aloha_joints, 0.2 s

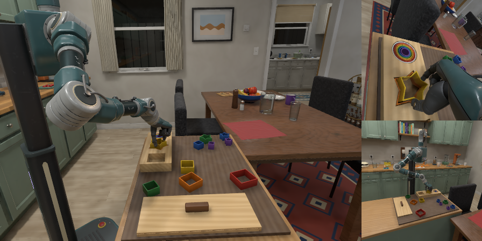R joints -36 50 0 123 29 -41 19, 331 -269 76, 0 2 -100, 98 22 0, 29, tips 15 16 124, 15 75 125, 7 45 63, -10 42 56, -22 42 51. Torso joints 845. Base. Camera -205 -971 492, 65 68 -34, 72 -70 -2
[-0.631, 0.881, -0.005, 2.138, 0.502, -0.718, 0.332, 0.30, 0.015, 0.016, 0.124, 0.015, 0.075, 0.125, 0.007, 0.045, 0.063, -0.010, 0.042, 0.056, -0.022, 0.042, 0.051, 0.845, 0.000, 0.000, 0.000]

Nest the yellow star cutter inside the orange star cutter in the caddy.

[-0.620, 0.867, -0.023, 2.119, 0.492, -0.706, 0.325, 0.14, 0.015, 0.028, 0.122, 0.016, 0.064, 0.123, 0.007, 0.045, 0.063, -0.010, 0.042, 0.057, -0.022, 0.042, 0.050, 0.845, 0.000, 0.000, 0.000]
